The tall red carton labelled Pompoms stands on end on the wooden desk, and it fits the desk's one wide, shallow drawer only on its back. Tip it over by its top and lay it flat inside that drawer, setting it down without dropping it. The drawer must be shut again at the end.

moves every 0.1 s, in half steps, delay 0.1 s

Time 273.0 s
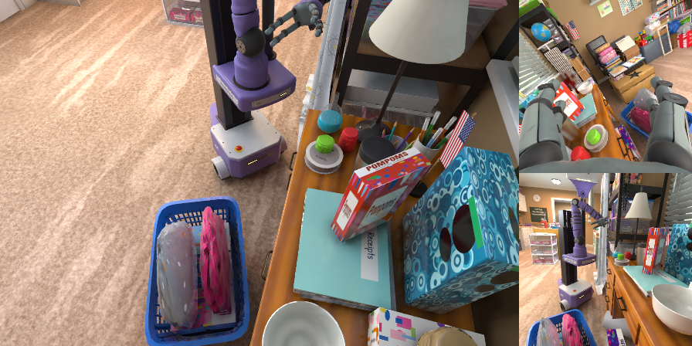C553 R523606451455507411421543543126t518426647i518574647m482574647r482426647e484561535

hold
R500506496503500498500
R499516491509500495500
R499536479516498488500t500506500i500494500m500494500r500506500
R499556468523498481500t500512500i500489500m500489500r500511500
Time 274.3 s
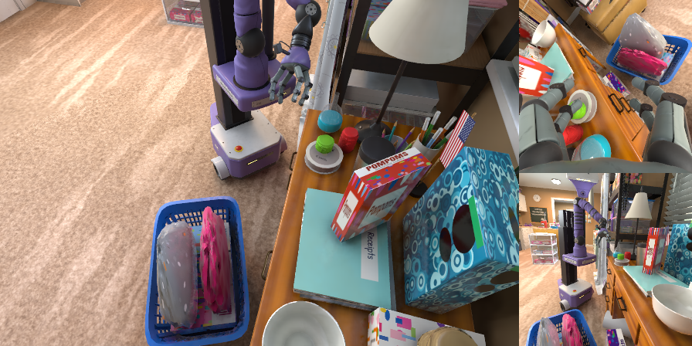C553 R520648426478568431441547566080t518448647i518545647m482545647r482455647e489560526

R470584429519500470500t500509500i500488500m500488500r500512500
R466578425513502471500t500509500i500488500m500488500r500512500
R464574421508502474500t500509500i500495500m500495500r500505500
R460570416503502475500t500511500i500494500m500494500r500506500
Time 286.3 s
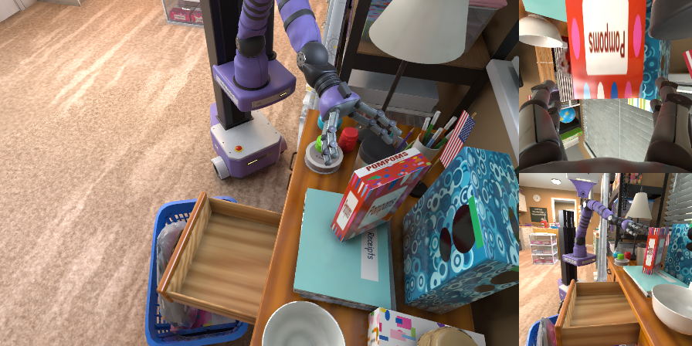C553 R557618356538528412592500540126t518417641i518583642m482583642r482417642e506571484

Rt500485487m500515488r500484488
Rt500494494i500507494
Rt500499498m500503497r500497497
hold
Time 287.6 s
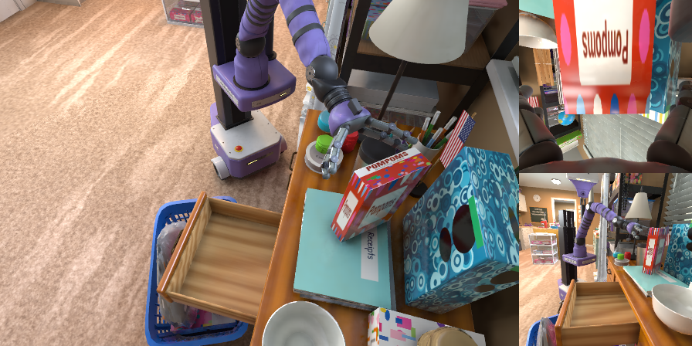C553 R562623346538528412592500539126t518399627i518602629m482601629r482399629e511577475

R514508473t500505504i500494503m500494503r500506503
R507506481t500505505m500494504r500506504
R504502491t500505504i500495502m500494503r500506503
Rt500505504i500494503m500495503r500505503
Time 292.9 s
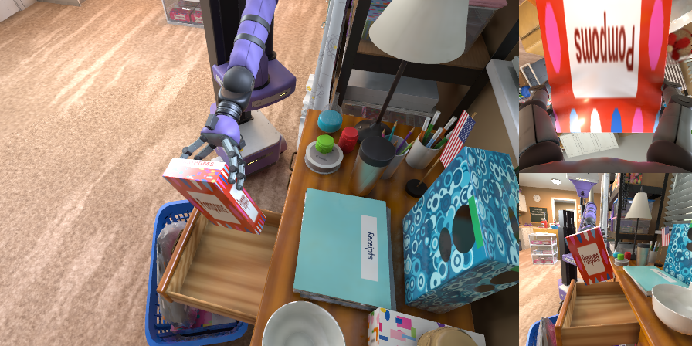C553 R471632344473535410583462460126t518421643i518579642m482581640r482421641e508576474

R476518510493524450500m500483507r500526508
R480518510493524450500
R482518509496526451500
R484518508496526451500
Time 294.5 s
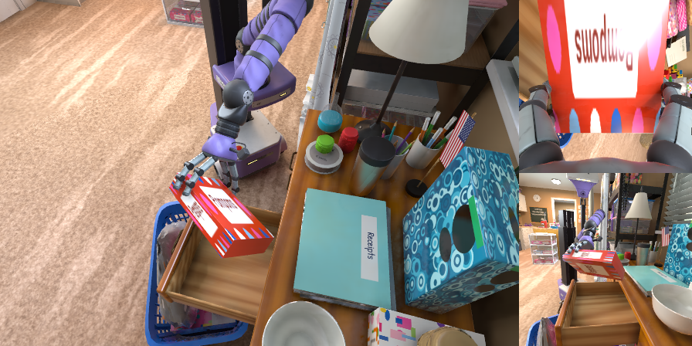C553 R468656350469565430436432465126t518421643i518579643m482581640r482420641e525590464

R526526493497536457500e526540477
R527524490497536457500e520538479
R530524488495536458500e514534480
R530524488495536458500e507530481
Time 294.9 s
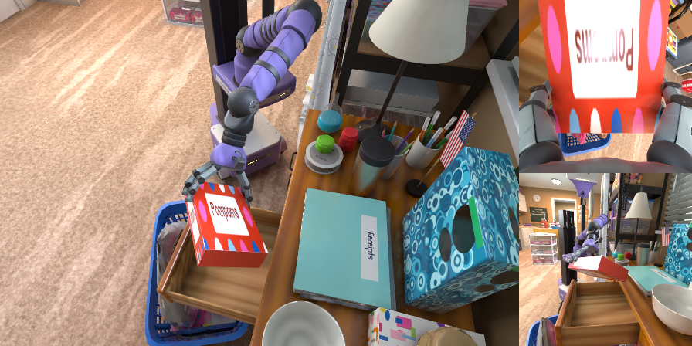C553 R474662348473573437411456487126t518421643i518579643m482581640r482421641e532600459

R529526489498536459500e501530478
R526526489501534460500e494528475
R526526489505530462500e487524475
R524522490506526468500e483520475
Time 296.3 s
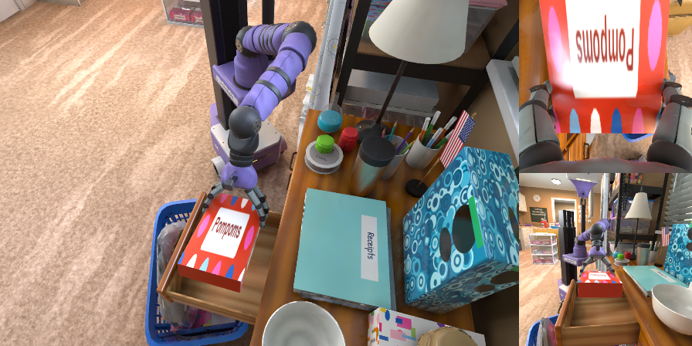C553 R484673344487586450403500524126t518422643i518579642m482582640r482421641e529611450

hold
hold
R498504501499500498500
R498516501502500496500
R499536498509500495500
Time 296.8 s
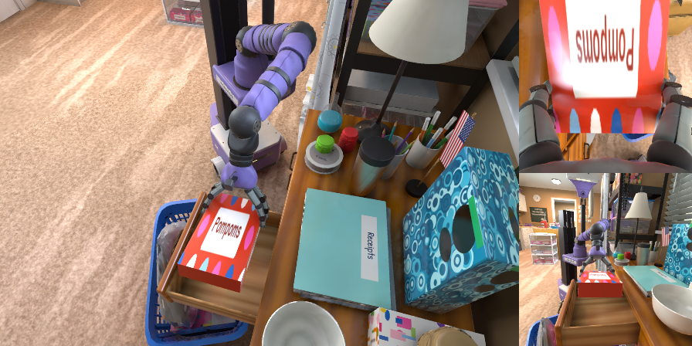C553 R484674344488586451403500524126t518421643i518579642m482582640r482421641e528611449

R499552498512500493500t500526507i500458508r500525507
R496566498515500491500
R498572497515500491500
R498572497513500494500
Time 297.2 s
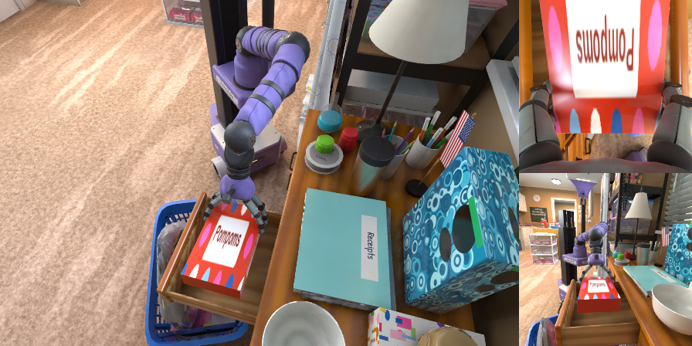C553 R484685344493591460403503525126t518422643i518579642m482582639r482421641e523617444

R499564498511500495500
R499552498508500498500e487540480
R499540498503500498500
R502528499
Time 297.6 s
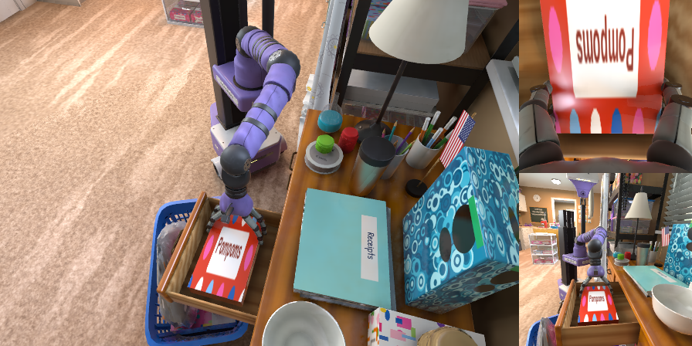C553 R484700343496595470403505525126t518422643i518579642m482582639r482421641e518627438

R500518500i500457509r500523508
R500508500
R498504501
hold
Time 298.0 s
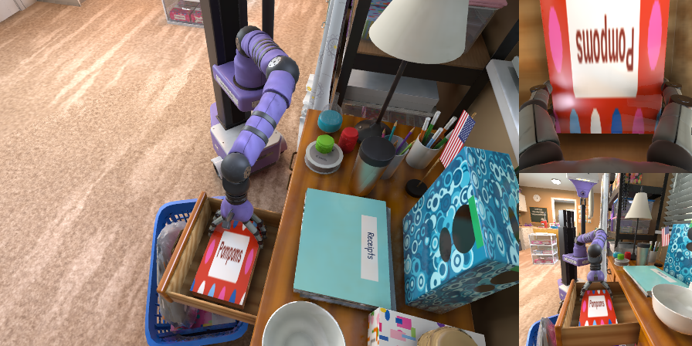C553 R484706343497595470403505525126t518422643i518579642m482582639r482421641e517630437

R500500500498500501500
R500500500
hold
R500502500499500498500t500520506i500467508m500488505r500518506
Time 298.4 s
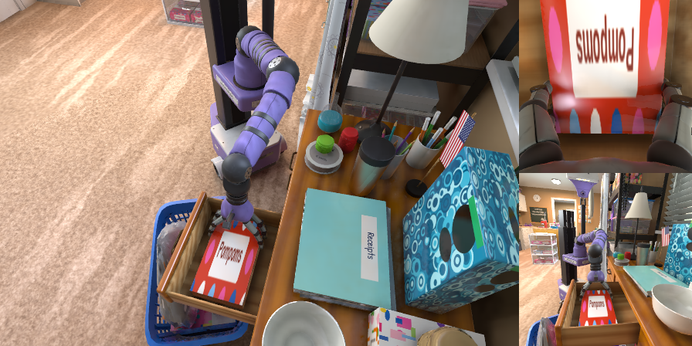C553 R484706343496596471403504525126t518422643i518579642m482582639r482421641e518630437

Rt500507502i500489504m500496502r500506502
Rt500499500i500501500m500501500r500499500
Rt500499500i500501500m500501500
Rt500499499i500500499m500501500r500500501
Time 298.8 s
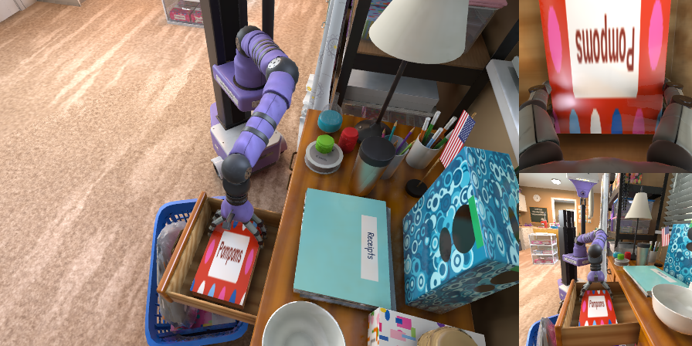C553 R484706343496596471403504525126t518420642i518582641m482584638r482419640e517631437

Rt500500499i500500499r500500501
Rt500495496i500504497m500506498r500498501
Rt500491494i500510494m500514493r500494498
Ri500511493m500516490r500492494
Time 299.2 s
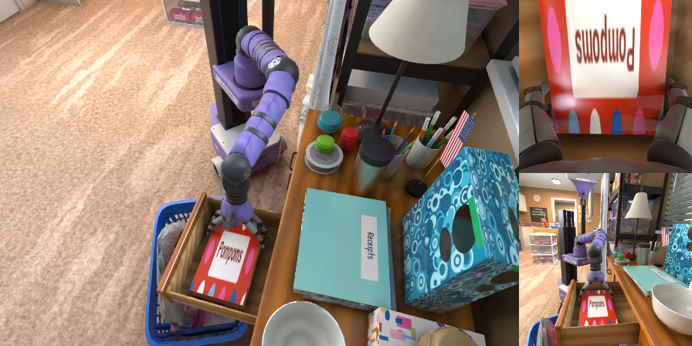C553 R484706343497596471403505525126t518415639i518586639m482591636r482413639e517630437

Rt500497498i500505497m500509494r500494495
R500498500i500499500m500500499r500498498
R500490500t500501501i500496503m500495503r500502501
R499482503499500503500t500499500i500499501m500497502r500501501
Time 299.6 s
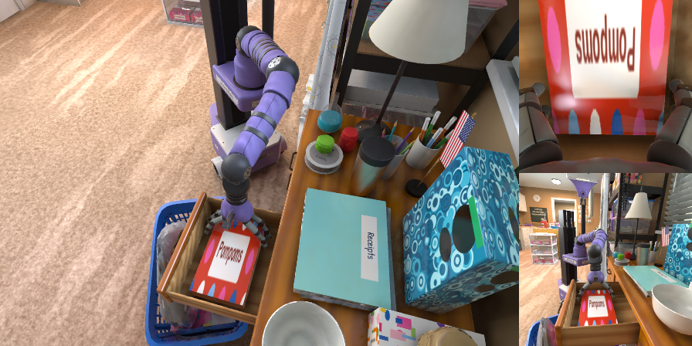C553 R484706343497595470403505525126t518410636i518592635m482601630r482407635e517630437

R500466504498500504500t500498499m500494503
R501450506497500507500m500494503
R501430509495498508500m500494503
R499418510493496507500e520454525
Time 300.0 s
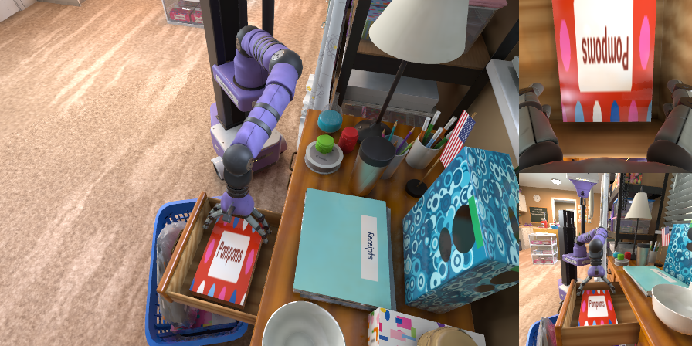C553 R484697344493595469403502525126t518408635i518591635m482593634r482408635e520626439

R491410512491494505500e517450527
R480412517492492502500t500504503i500496503m500497503e505446527
R460428522492488502500t500509507i500491507m500492507r500506504
R437450524494482501500t500513508i500487508m500488508r500510506
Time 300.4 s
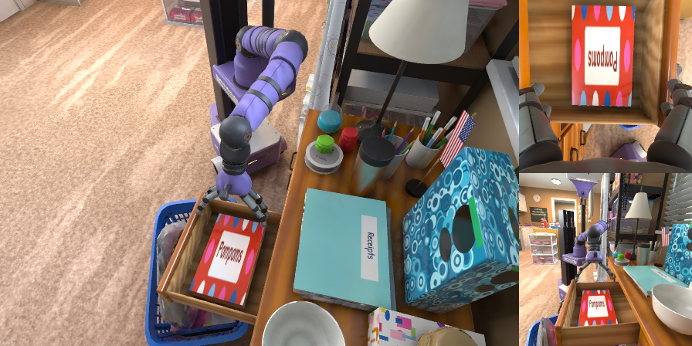C553 R481678347493592462402500519126t518410637i518590637m482591636r482408635e523615445

R415472526496476500500t500506504i500493504m500493505r500511507
R398486529497472499500t500504502i500494503m500493504r500506504
R392494531497472499500r500504503
R391498532497470499500t500502502r500504503
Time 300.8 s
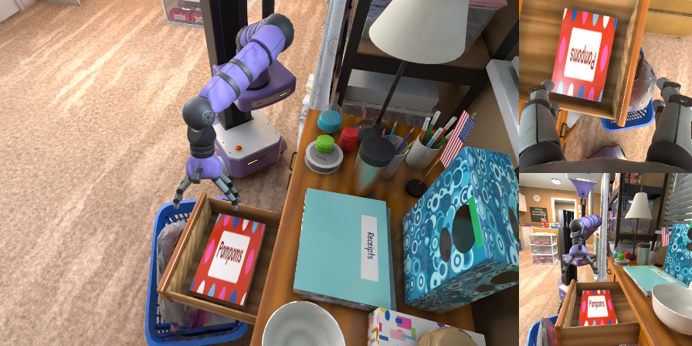C553 R462673353500591458400500501126t518420643i518580643m482581643r482418642e512605447

R392504531497470499500t500498499i500501500m500498501r500502501e414498490
R394508525500472500500t500505502i500491504m500488505r500511504
R399524522501472502500t500502501i500499501m500499501r500501501
R407536517500474500500t500505502i500494502m500494502r500507503
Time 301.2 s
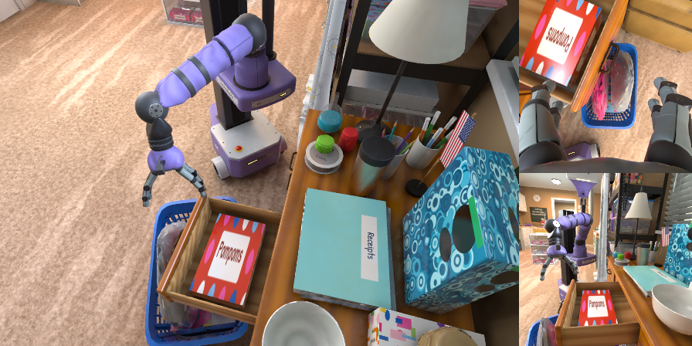C553 R438674360509590458402500479126t518422644i518575645m482574646r482425645e493604445

R427554512502480499500t500499500i500504499m500505498r500496499
R449568505503484501500
R476580499504488502500r500496498
R494586494504492502500e487550480
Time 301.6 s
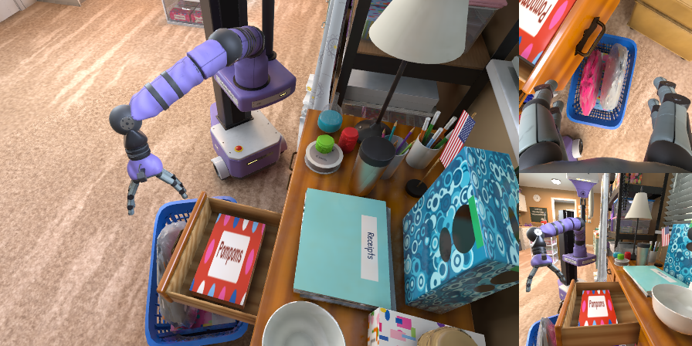C553 R424687362515591462407500464126t518422645i518578645m482577645r482423645e476612442

R505580492503494501500e497548480
R506568494501496502500
R503546498
R503528498500498500500
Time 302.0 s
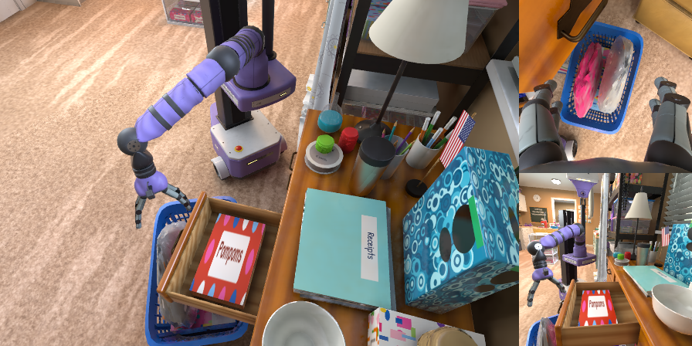C553 R425704361516592464408500460126t518422645i518579645m482578645r482422644e474622437

R502512499
hold
hold
hold
hold
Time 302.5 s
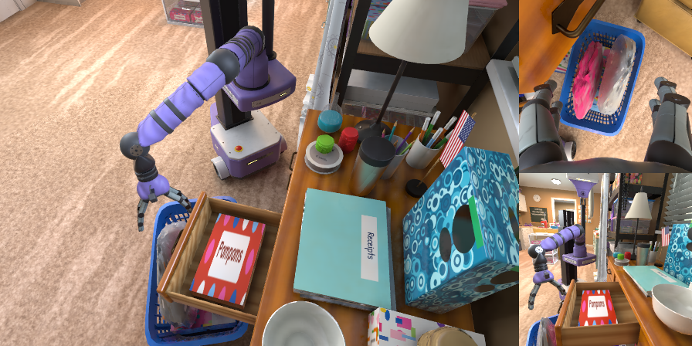C553 R426706360516592464409500460126t518422645i518579645m482578645r482422644e474624437

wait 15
R504500500
R512500497
R526500493
R539500490
R557498486
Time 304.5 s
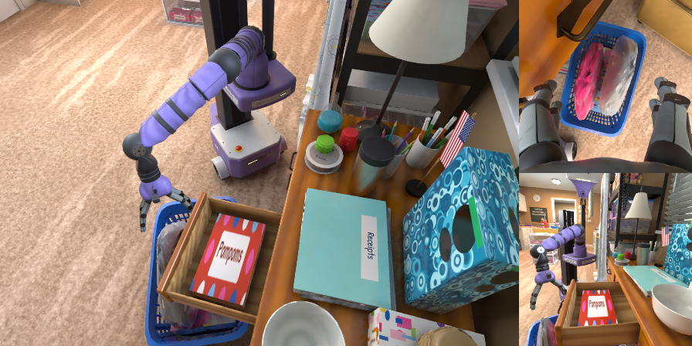C553 R428707360516592464409500460126t518422645i518579645m482578645r482422644e476623437

R573498481
R591500477
R596500476t502496498e567494499
R598500475t502496498
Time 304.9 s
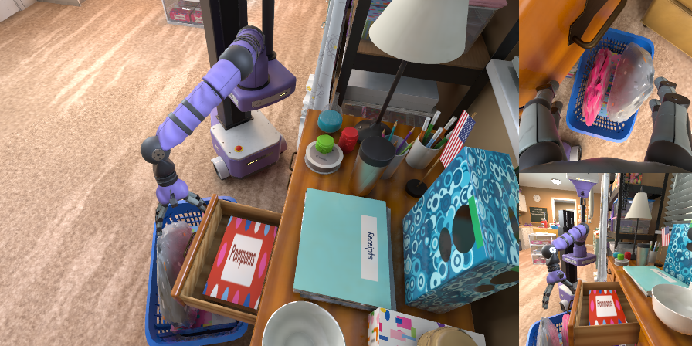C553 R443706356516592464409500459126t517425646i518579645m482578645r482422644e485621437

R599500474t502495498
R598498475t502495498
R598498475
R599498474
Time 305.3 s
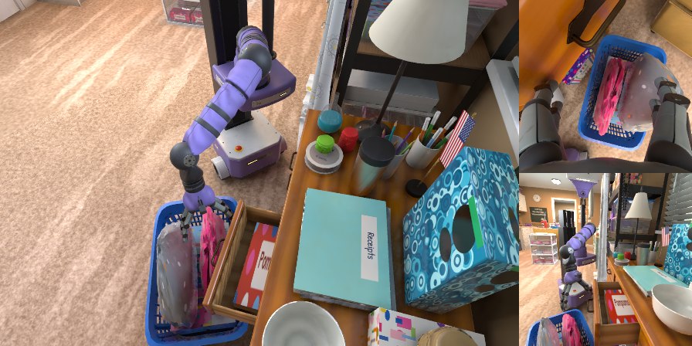C553 R461707351516592464409500459126t518424645i518579645m482578645r482422644e499620437

R599498474t501495498
R591498477e550514505
R582498480t501495498
R568498484t501496498
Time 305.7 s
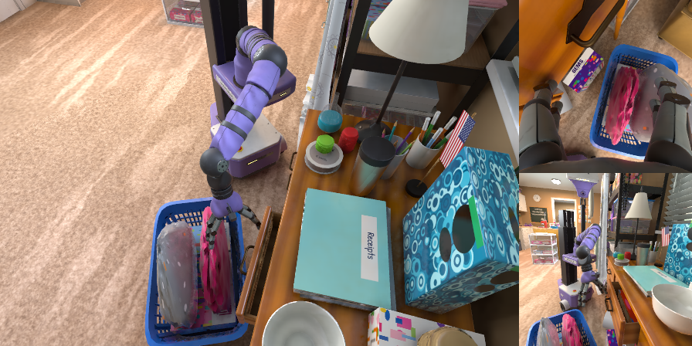C553 R483707346515592464409500459126t519422645i518579645m482578645r482422644e509622438

R552498489
R535500492
R525500494
R514500496t500496498
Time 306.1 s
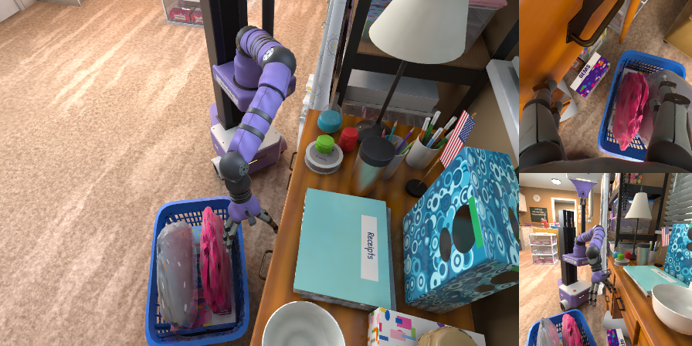C553 R494706343516592464409500460126t519422645i518579645m482578645r482422644e515623439

R510498496
R506500499
Rt501495497
Rt501494497
hold
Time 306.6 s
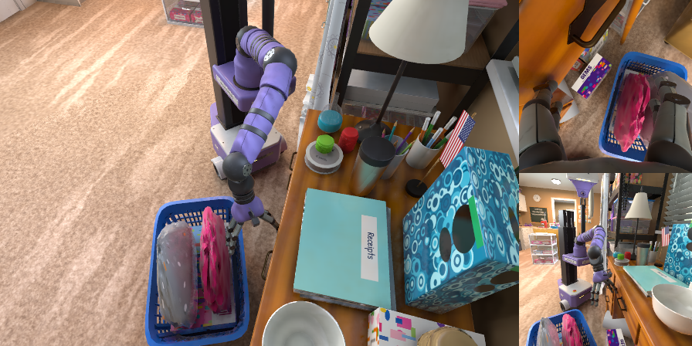C553 R496706342516592464409500459126t518423644i518579645m482578645r482422644e515624439

hold
R498496504
R490490511
R476480522t501495498
R459474532t500500501
